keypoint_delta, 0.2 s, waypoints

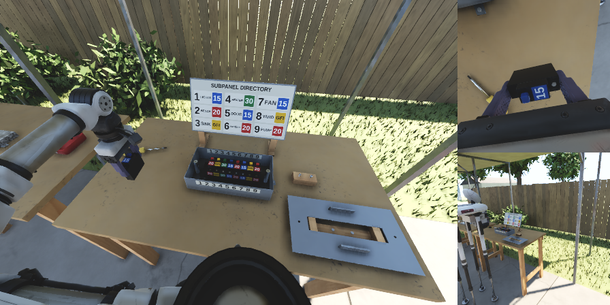R -329 428 366, 0 100 0, -11 0 -99, 75. Base. Head 10 46. Camera 584, 0 72 70, 100 0 0

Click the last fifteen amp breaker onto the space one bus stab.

R561500521500500490500500510 B500500500
